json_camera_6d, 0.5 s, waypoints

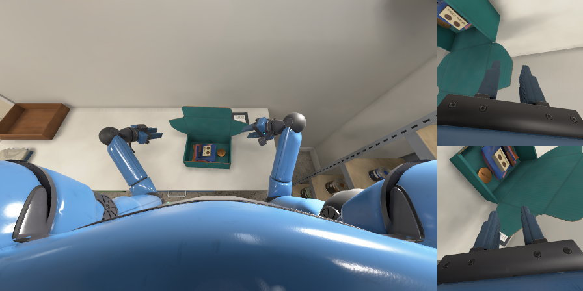R 140 -64 703, -58 7 81, -67 -60 -43, 36. L -327 -68 778, 47 -14 87, -75 -58 31, 34. Base. Head 0 63. Camera 897, 0 -46 -89
{"right": {"position": [0.140, -0.064, 0.703], "rotation": [-0.458, 0.795, -0.397, -0.674, -0.602, -0.429], "gripper": 0.036}, "left": {"position": [-0.327, -0.068, 0.778], "rotation": [-0.462, 0.803, 0.377, -0.754, -0.579, 0.311], "gripper": 0.034}, "base": [0.000, 0.000, 0.000], "head": [0.000, 1.098]}

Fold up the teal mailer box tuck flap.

{"right": {"position": [0.149, -0.086, 0.696], "rotation": [-0.630, 0.562, -0.536, -0.450, -0.827, -0.338], "gripper": 0.036}, "left": {"position": [-0.332, -0.078, 0.784], "rotation": [-0.497, 0.724, 0.478, -0.643, -0.677, 0.358], "gripper": 0.034}, "base": [0.000, 0.000, 0.000], "head": [0.000, 1.098]}
